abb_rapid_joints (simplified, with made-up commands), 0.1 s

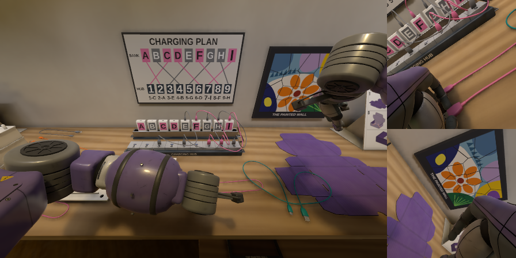R joints 156 61 -112 113 53 -99 48, 530 -386 252, -8 -60 -80, 96 -26 10, 14, tips 15 26 125, 15 67 125, 6 44 74, -10 40 66. L joints 111 20 -100 116 38 -91 105, 469 -22 -5, 0 0 -100, -100 -8 0, 3, tips 18 -34 105, 18 -60 106, 6 -43 66, -10 -41 58. Torso joints 340. Base. Head 0 33. Camera 200 0 440, 84 0 -54, 0 -100 0
T_ROB_R: MoveAbsJ [156.4,61.2,-112.4,113.4,52.9,-99.0,48.5], v10, fine, tool0;
T_ROB_R: g_MoveTo 14.5;
T_ROB_R: Set_thumb [15.3,26.0,124.6];
T_ROB_R: Set_index [15.4,67.5,125.4];
T_ROB_R: Set_middle [6.3,43.6,74.4];
T_ROB_R: Set_ring [-9.9,39.9,66.4];
T_ROB_L: MoveAbsJ [110.8,19.6,-100.4,115.9,37.7,-91.2,105.0], v10, fine, tool0;
T_ROB_L: g_MoveTo 3.2;
T_ROB_L: Set_thumb [18.0,-33.8,105.4];
T_ROB_L: Set_index [18.2,-60.5,106.3];
T_ROB_L: Set_middle [6.2,-43.4,65.6];
T_ROB_L: Set_ring [-9.9,-40.8,57.9];
Set_torso [339.7];
Set_base [0.0,0.0,0.0];
Set_head [-0.1,32.7];

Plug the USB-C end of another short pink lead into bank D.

T_ROB_R: Set_thumb [15.1,26.2,124.3];
T_ROB_R: Set_index [15.3,67.6,125.4];
T_ROB_R: Set_middle [6.3,43.6,74.0];
T_ROB_L: MoveAbsJ [110.9,20.1,-100.3,116.3,38.2,-91.3,104.6], v20, fine, tool0;
T_ROB_L: g_MoveTo 0.0;
T_ROB_L: Set_thumb [18.0,-41.8,102.4];
T_ROB_L: Set_index [19.3,-53.4,103.7];
T_ROB_L: Set_middle [6.2,-43.9,64.0];
T_ROB_L: Set_ring [-9.9,-41.4,56.8];
Set_base [0.2,0.2,0.0];
